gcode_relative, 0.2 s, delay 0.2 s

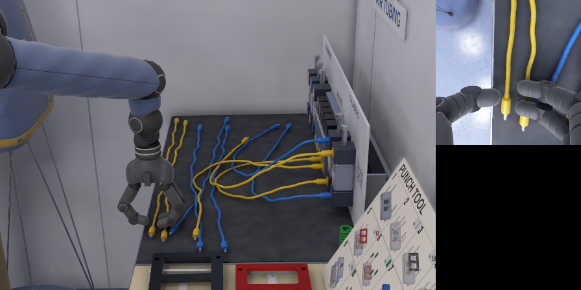R 539 -417 14, 0 -4 -100, 100 2 0, 20, tips 0 -22 158, 15 21 160, -15 21 160. Base. Camera 774 -1792 821, -5 91 -40, 100 4 -3

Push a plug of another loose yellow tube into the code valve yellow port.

G91 G1 X-0.6 Y-0.1 Z-0.8 A0.0 B0.0 C0.0 S20.3
